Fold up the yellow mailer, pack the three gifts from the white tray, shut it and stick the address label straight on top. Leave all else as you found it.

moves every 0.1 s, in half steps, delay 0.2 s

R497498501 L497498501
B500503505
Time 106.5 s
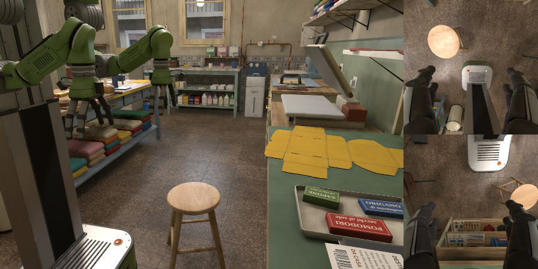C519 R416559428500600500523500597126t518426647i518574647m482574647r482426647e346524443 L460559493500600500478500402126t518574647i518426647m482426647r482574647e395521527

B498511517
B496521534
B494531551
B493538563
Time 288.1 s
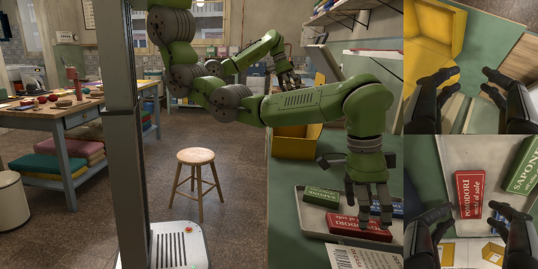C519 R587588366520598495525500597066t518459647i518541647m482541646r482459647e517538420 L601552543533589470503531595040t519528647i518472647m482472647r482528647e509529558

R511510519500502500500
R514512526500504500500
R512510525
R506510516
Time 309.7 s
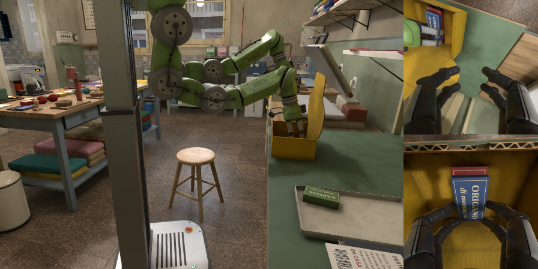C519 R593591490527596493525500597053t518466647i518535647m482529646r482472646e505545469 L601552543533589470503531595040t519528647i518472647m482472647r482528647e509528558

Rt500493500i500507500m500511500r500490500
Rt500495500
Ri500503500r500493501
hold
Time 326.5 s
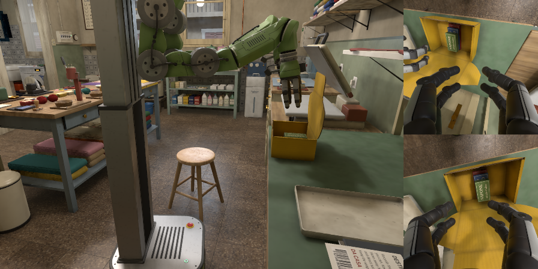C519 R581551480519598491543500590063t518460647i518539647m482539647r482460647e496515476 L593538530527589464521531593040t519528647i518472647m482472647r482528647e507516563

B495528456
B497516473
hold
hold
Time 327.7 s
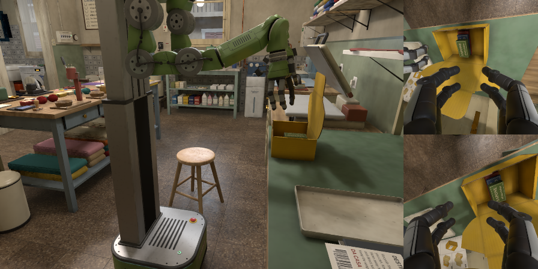C519 R572547474519597488555499584059t518463647i518538647m482537647r482462647e489513484 L591542520516590460536532587037t519526647i518474647m482474647r482526647e514517568

R541422529497474493500t500503499i500495499m500495499r500505499e539456509 L506582513496498524500t500501501i500499501m500498501r500502501e528512504
R538420530497474493500t500509498i500487497m500487497r500513497 L503582514497498522500
R538420530497474493500t500501500i500499500m500499500r500501500 L501580513497498522500
R540426527497474493500t500506499i500492498m500491498r500509498 L501576510498500521500
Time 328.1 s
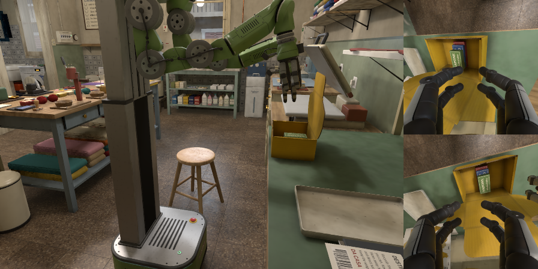C519 R580534479524597490541500591036t518474647i518526647m482526647r482474647e495507486 L592558522502591458529539587028t519522646i518478646m482479646r482521646e518519568

R548450511499484497500t500498501i500503501m500503501r500497501 L503558507500500514500i500499500r500501500
R558476493501494503500i500502501 L501538503
R562492483502500508500 L498528499
R557496483502500508500 L496524499
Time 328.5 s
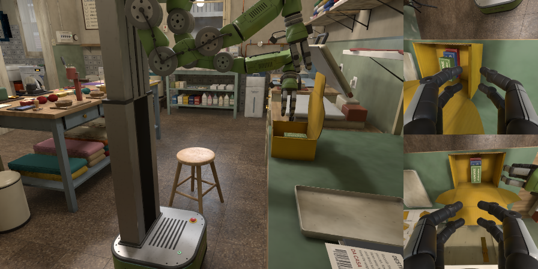C519 R591519484528596492525500597027t518478646i518521645m482520645r482479645e507495487 L593574524488590458523544587031t519524647i518477647m482476647r482523646e525520569

R539510488503500507500 L497524501
R519524493503500507500e532500492 L497522501e502506501
R508534496503500507500 L497512501e503506499
R505534496503500507500
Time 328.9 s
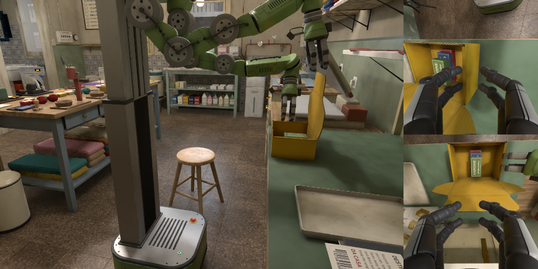C519 R602520481521598494525501597031t518476646i518523646m482523646r482476646e517488485 L593580524489590458523544587032t519524647i518476647m482476647r482524647e524523569

R502522497 L496502499
hold
hold
hold
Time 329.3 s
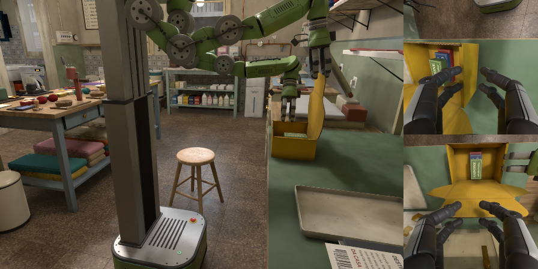C519 R603526481517598495525500597031t518476646i518523646m482523646r482476646e519490485 L593581524489590457523544587032t519524647i518476646m482476646r482524647e524523569

hold
L497502501
Lm500501500
R497498498
hold
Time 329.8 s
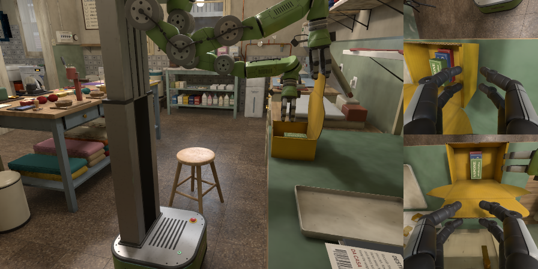C519 R603526481517598495525500597031t518476646i518523646m482523646r482476646e519490485 L593581524489590457523544587032t519524647i518476646m482476646r482524647e524523569

Li500501501
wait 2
R501522498501500503500
R504546498 Li500501500
R504560498501502503500
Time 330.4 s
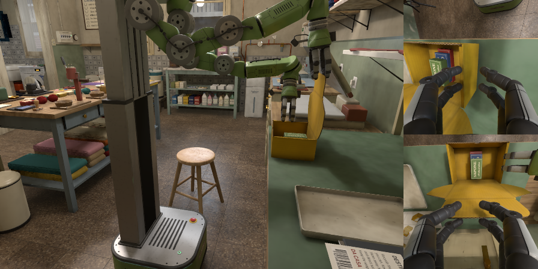C519 R603526480517598495525500597031t518476646i518523646m482523646r482476646e519490484 L593580524489590457523544587032t519524647i518476647m482476646r482524647e524523569

R504558498501500503500
R504558498501500503500
R504554498500500500500
R500534500496500485500
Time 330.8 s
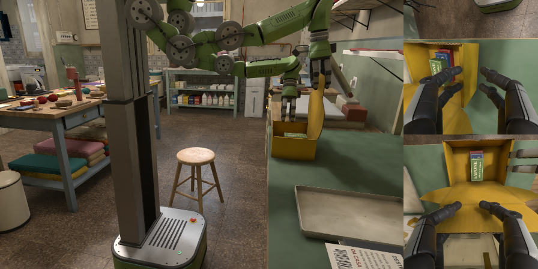C519 R604538480514599496525501597031t518476646i518523646m482523646r482476646e520496484 L593580524489590457523544587032t519524647i518476647m482476647r482524647e524523569

R494512501494500469500
R489496502491500460500
R490494501489500459500 Li500502499
R492496502491500460500 Lm500502500
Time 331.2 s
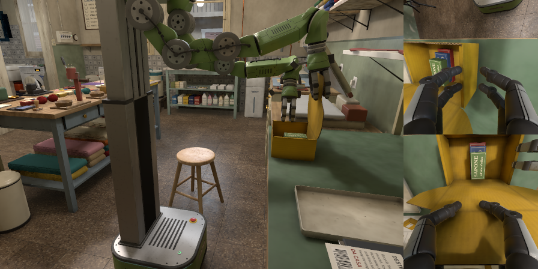C519 R605544480523597494525500597031t518476646i518523646m482523646r482476646e516505485 L593581524489590457523544587032t519524647i518476647m482476647r482524647e524523569

R494496501491500460500
R493496500490500457500
R493494500490500457500m500501501r500500501
R493496500490500457500
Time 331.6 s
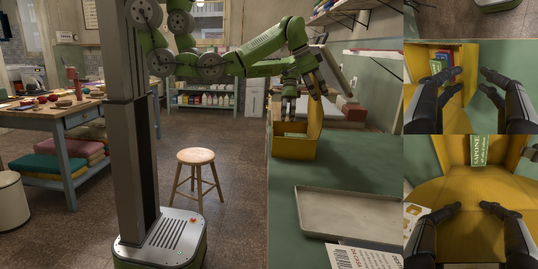C519 R604543480549586487525500597032t518476646i518524646m482523646r482476646e503520487 L593580524489590457523544587032t519524647i518476646m482476646r482524647e524523569

R494496501490500457500 Li500501500
R497500501491502460500 Lm500501501
R501502498491502463500i500501501
R504504498491500463500r500499500
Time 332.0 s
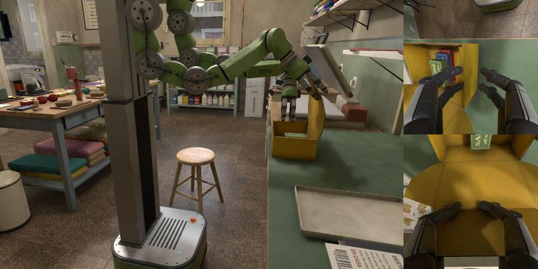C519 R604542480573565481524500597031t518476646i518523646m482524647r482476647e487535488 L593580524489590457523544587032t519524647i518476646m482477647r482524647e525523569

R504504498490500465500
R504504498492502466500 Li500501501
R504506498493502464500m500500499
R504506498491500463500r500500499 Lm500500499
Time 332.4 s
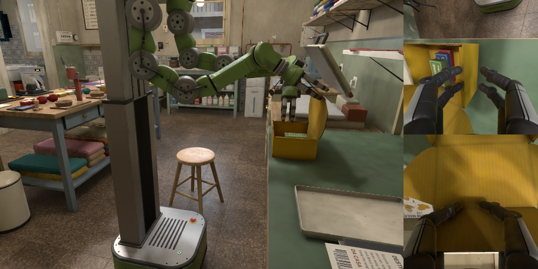C519 R605541480587545478524501597031t518476646i518523646m482524647r482476647e478543488 L593580524489590457523544587032t519524647i518476646m482477647r482524647e525523569

R504506498492500468500i500502501 Li500501500
R500504500498502492500
R496502499504502515500
R492500502506500528500
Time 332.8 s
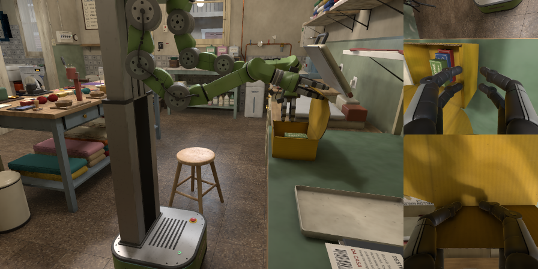C519 R606541479594524476525500597031t518476646i518523646m482524646r482476646e473547488 L593580524489590457523544587031t519524647i518476647m482476646r482524647e525523569

R492500502506500531500
R492500502508500532500i500502501
R489496502508500532500i500501500
R474478507507500529500i500500499
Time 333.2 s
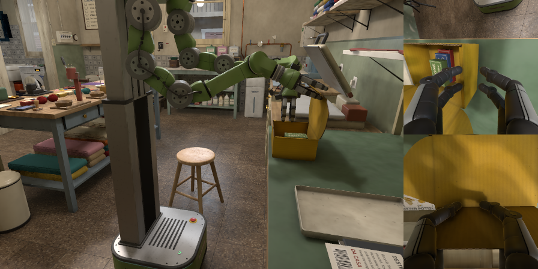C519 R604541480588542477525501597032t518476646i518524647m482524646r482476646e478542488 L593580524489590457523544587031t519524647i518476647m482476646r482524647e525523569

R456454512506500523500i500499499
R445442514504500519500 Li500500499
R443442513505500518500 Lm500500501
R445442514506500521500
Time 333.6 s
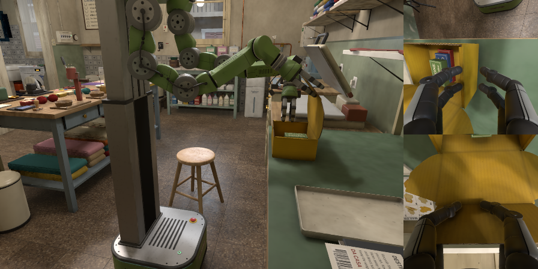C519 R598536482578559480525500597032t518476646i518524646m482524646r482476646e481536489 L593580524489590457523544587032t519524647i518476647m482476646r482524647e525523569

R451446513504500519500
R467464509504502512500 Li500501500
R486486503 Li500501501
hold
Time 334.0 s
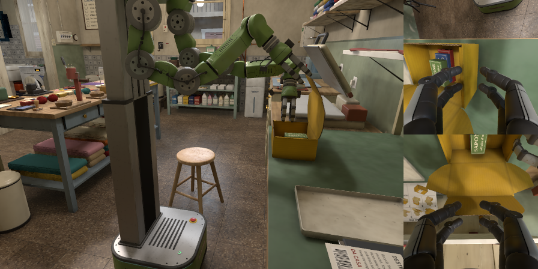C519 R587526484571568482524501597032t518476646i518524646m482524646r482476646e483530489 L593580524489590457523544587032t519524647i518476646m482476647r482524647e525523569

hold
hold
R481502482491488506500 L497480501500498500500
R466506465481476511500 L502456501501498498500
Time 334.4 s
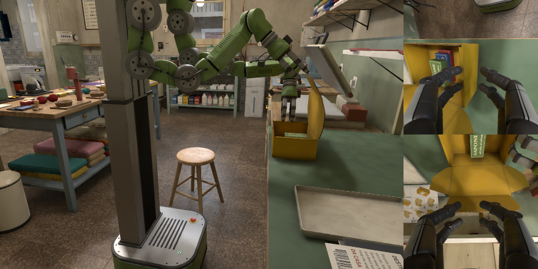C519 R587525484570569482525500597032t518476646i518524646m482524646r482476646e483530489 L593580524489590457523544587032t519524647i518476647m482476647r482524647e525523569

R459508453477472513500 L504432505505506489500
R459506453478472512500 L501422510507518478500m500500499
R457506452478472512500 L500418514509524475500i500499500
R458506455477472513500 L501416517511526473500
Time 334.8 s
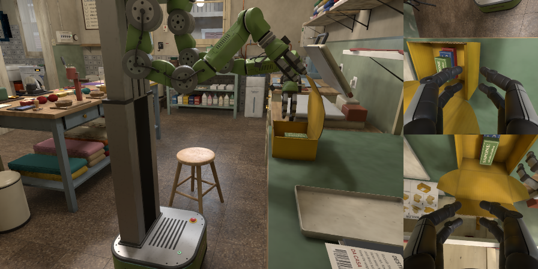C519 R581527478567572483510514599032t518476646i518524646m482524646r482476646e479531486 L594571525493591459527541587031t519524647i518477647m482476647r482524647e523520569

R459508456477472513500 L502416516511524473500
R466508458478472514500 L502424516508526474500
R488508463488470514500 L509446508504530479500
R514506471497466512500 L515470503502534487500
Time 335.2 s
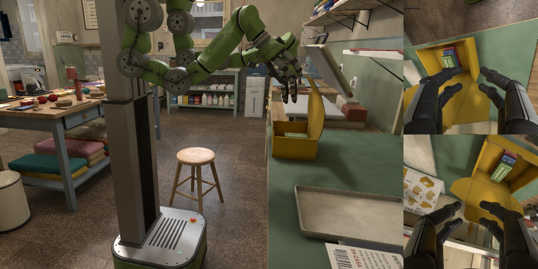C519 R572529469564576485488529595032t518476646i518524646m482524646r482476646e474532483 L595554528504594465549528583032t519524647i518476647m482476646r482524647e520516569

R529508474501464513500 L521484497499536490500
R531508475503464514500 L521486497498536489500
R531506475504464512500 L520484499498536489500
R527504477504462512500 L517482499498536489500
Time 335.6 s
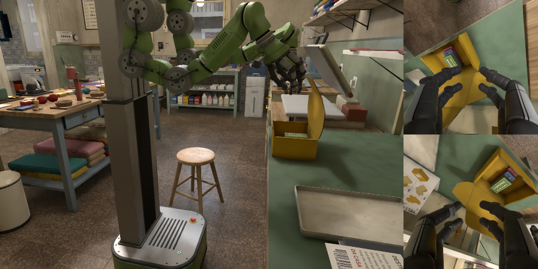C519 R575531463558581498462529588032t518476646i518524646m482524646r482476646e481527477 L598548529506593465570522568032t519524647i518476647m482476646r482524647e524514569

R526506476504462512500 L517482499498536489500
R526506476502462511500 L516484498498536489500
R528508476502464511500 L518484498498536489500
R531506475501464513500 L518484498498536489500
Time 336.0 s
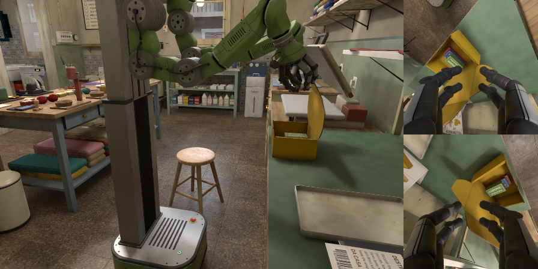C519 R581532459550586513440523577032t518476646i518524646m482524646r482476646e489522472 L602545528504593462585517550032t519524647i518476647m482476646r482524647e528512568

R532506478503464514500 L520484499498536489500
R530506477502464511500 L520484499498536489500
R529508478502464511500 L518484498498536489500
R529506478502464511500 L517484499498536489500
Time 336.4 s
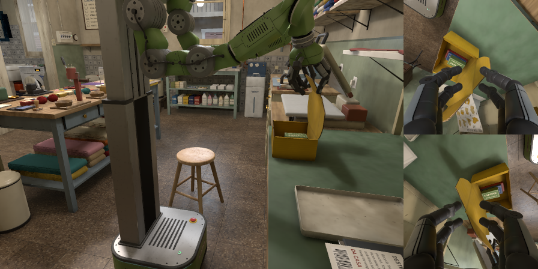C519 R588534453534590528418514556032t518476646i518524646m482524646r482476646e503510462 L607542527500592460597510523032t519524647i518476647m482476646r482524647e535507568

R530506477502464511500 L517484499498536489500
R529504478502466511500 L517482499498536489500
R516502487500478507500 L518482498499536487500
L516484498498534489500
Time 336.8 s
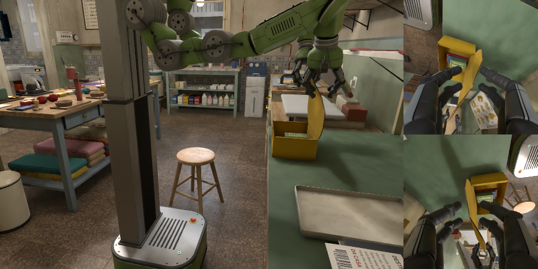C519 R594536449518591537406505533032t518476646i518524646m482524646r482476646e516496455 L611539527496591459600503497032t519524647i518476647m482476646r482524647e541502567

L507488500498520492500
L498492503499508497500
hold
hold
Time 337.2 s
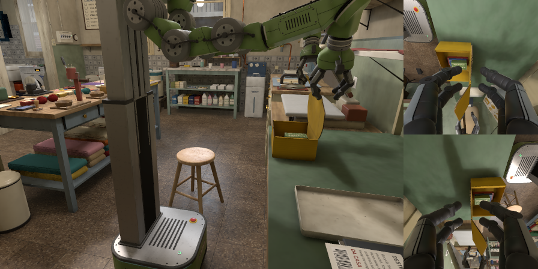C519 R595537447513591538404503526032t518476646i518524646m482524646r482476646e517495455 L614537526494591459598497478032t519524647i518476647m482476646r482524647e544499567

hold
hold
R498498503 L498500499
Re503508499
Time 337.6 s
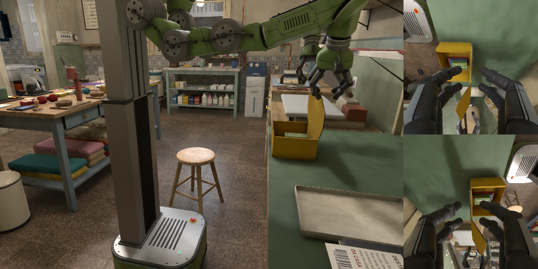C519 R595537447513591538404503526032t518476646i518524646m482524646r482476646e517495455 L614537527493591459597497478032t519524647i518476647m482476646r482524647e544499567

hold
hold
L497498501
R496498502
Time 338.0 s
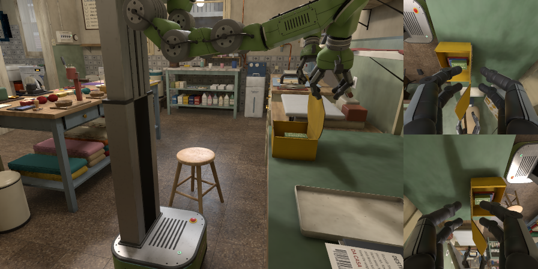C519 R595537448513591538404503527032t518476646i518524646m482524646r482476646e517495455 L614537526494591459597497478032t519524647i518476647m482476646r482524647e544499567

R497508505 L496508499
R496526507501502498500 L492526497501498498500
R496540509 L492538494501496498500
R495544511 L493542493500496500500
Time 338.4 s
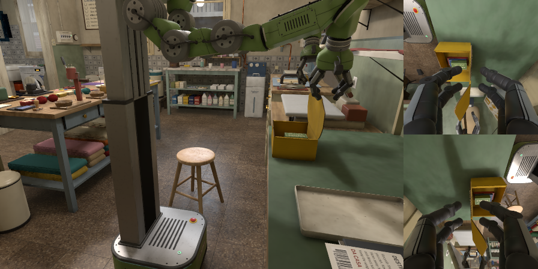C519 R596539448514591538404503527032t518476646i518524646m482524646r482476646e517497455 L614539526494591460598497478032t519524647i518476647m482476646r482524647e544501566

R497542512500502500500 L496542492498496499500
R498542511 L496542495
R500530507 L497532498
R499514504 L496514499500500500500
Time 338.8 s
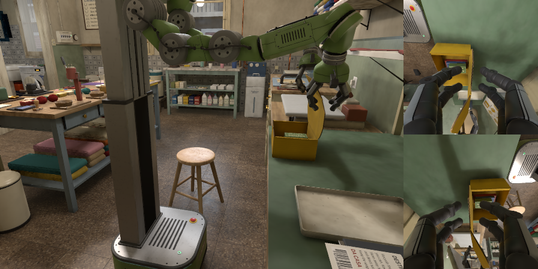C519 R596548450514591538404503528032t518476646i518524646m482524646r482476646e516504456 L614548524495591459598496481032t519524647i518476647m482476646r482524647e542507566

hold
hold
hold
L497498501
R496498502
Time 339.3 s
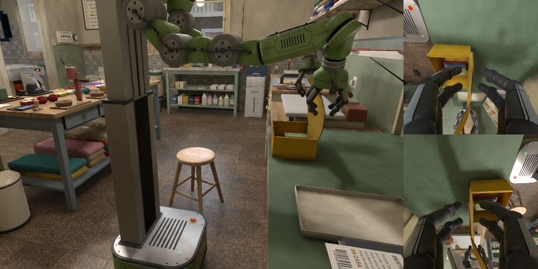C519 R596550450514591538404503528032t518476646i518524646m482524646r482476646e516505457 L614550524495591459598496481032t519524647i518476647m482476646r482524647e542508566

hold
R494496501
R494496501
hold
hold
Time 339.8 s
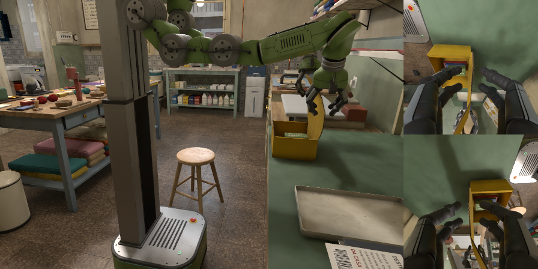C519 R596550450514591538404503528032t518476646i518524646m482524646r482476646e516505457 L614550524495591459598497481032t519524647i518476647m482476646r482524647e542508566

R498500503t500502500i500497500m500498500r500502500 L497500501t500497500i500504500m500502500r500497500
R498504503t500505500i500495500m500496500r500504500 L497504501t500494500i500506500m500504500r500495500
R498506503 L496506499
R498504503t500505500i500495500m500496500r500504500 L496504499t500494500i500506500m500504500r500495500
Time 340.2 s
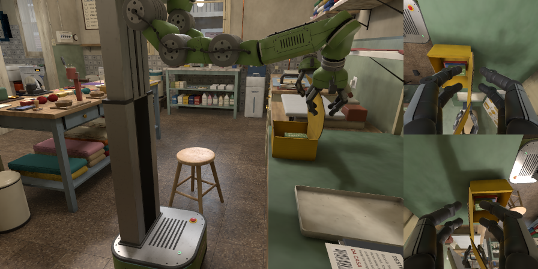C519 R596551451514591538404503528028t518478646i518522646m482523646r482477646e516505457 L614551524495591459598496481027t519521647i518479647m482478646r482522647e542508566

R497502505t500505500i500495500m500496500r500504500 L496504499t500495500i500506500m500504500r500495500
R497504505t500505500i500495500m500496500r500504500 L496504499t500495500i500506500m500504500r500495500
R498506503t500505500i500495500m500496500r500504500 L496506499t500495500i500506500m500504501r500495500
R496504502500502500500t500505500i500495500m500496500r500504500 L496504499500498500500t500495500i500506500m500504501r500495500
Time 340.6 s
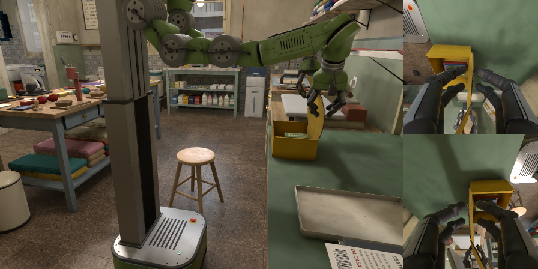C519 R596552451514591538404503528016t518485646i518516647m482518646r482482646e516506457 L614552523495591459598496481013t519514647i518485647m482482646r482516647e542509566

R491502503501514498500t500505500i500495500m500496500r500504500 L492504502500486500500t500495500i500506500m500505500r500495500
R484502506501526498500t500505500i500495500m500496500r500504500 L484502502498474499500t500494500i500506500m500506500r500495500
R480500508501532498500t500505500i500495500m500496500r500504500 L479500503498466499500t500499500i500506500m500506500r500495500
R479498510501534498500t500499500i500495500m500496500r500504500 L477498502498464499500i500502499m500506500r500495500
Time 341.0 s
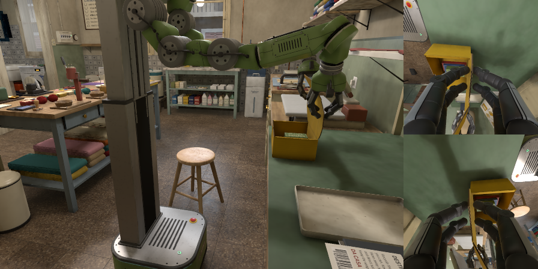C519 R595553451518591537407503537005t518490647i518511647m482514646r482487646e513510458 L613553523499591459599496490001t519509647i518492647m482487647r482510647e539512566

R481500511501536498500i500495500m500501500r500504500 L480500501498464499500t500497499i500503499m500503499r500499500
R485500512502534501500m500501500r500504500 L482500498497466501500t500491497i500507497m500506497r500495498
R488500511502534501500r500504500e490508508 L483500496497466501500t500487495i500512495m500510495r500491495e472532498
R488500511503534499500r500504500 L483500496497466501500t500486494i500514493m500514493r500489494
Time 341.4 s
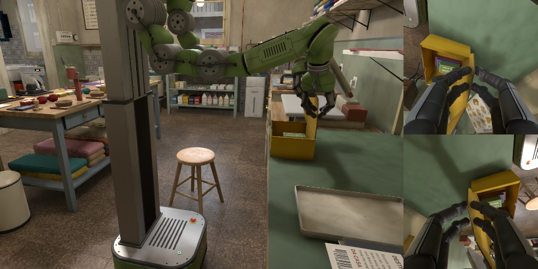C519 R592553453528591532419504558002t518488647i518506647m482513647r482491646e506517462 L609553523510591459599495515000t519510648i518494647m482489647r482506646e531520567

R484502513501534498500t500504499i500497499m500497499r500501499 L482500495497466501500r500491495
R484500513501534498500t500508497i500493496m500492497r500505497 L482500495497464501500r500492496
R486500514501534498500t500511495i500488494m500487495r500509495 L483500493498464499500
R490500515503534499500t500512495i500488494m500487495r500510495 L484500492498464499500
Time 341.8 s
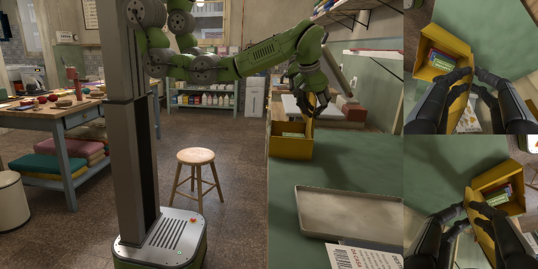C519 R590553455535590525436504576000t518487647i518503646m482513646r482495645e499521466 L607553522520590462592496539000t519509648i518495647m482490647r482505645e525525566

R492498516503534499500i500489495 L484500492497466501500
R492498516503536499500m500490496 L485500490497466501500
R492500519501536498500 L485500490497466501500m500511495r500490495
R492500519501534498500 L484500487496466499500
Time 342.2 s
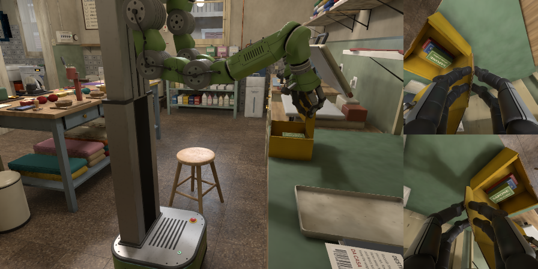C519 R588553457541590517456503590000t519488647i518503646m482510646r482495645e494525470 L604553521529590467580496560000t519509647i518495646m482491646r482505645e519529565

R494500520501534498500 L486500486496466499500
R497498519504534498500 L488500485497466498500
R497498519504534498500 L488500485497464498500
R497500519501534498500 L488500485497464501500
